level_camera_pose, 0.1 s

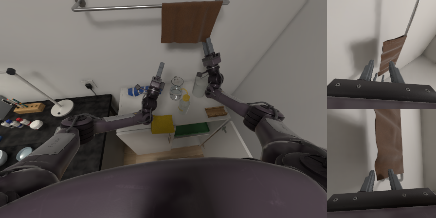R 225 293 605, -38 -73 58, 9 -65 -76, 33. L -10 361 496, 32 -56 76, 7 -79 -61, 37. Base. Camera 1040, 0 84 54, 100 0 0
R556573401462427558509435424033 L498590374532444576507421439037 B500500500

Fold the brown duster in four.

R556573402
